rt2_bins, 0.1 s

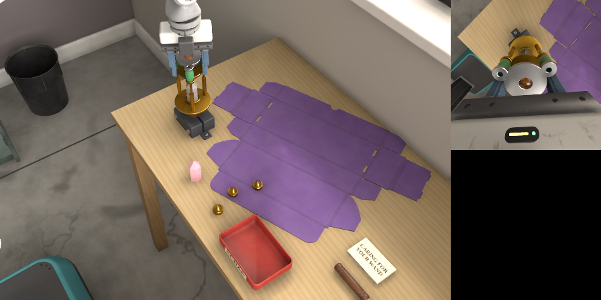R 696 -5 194, 1 0 -100, 85 -53 1, 61. Camera 292 -730 926, 36 51 -78, 82 -58 -1

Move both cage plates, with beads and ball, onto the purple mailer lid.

0 128 126 137 129 128 126 134
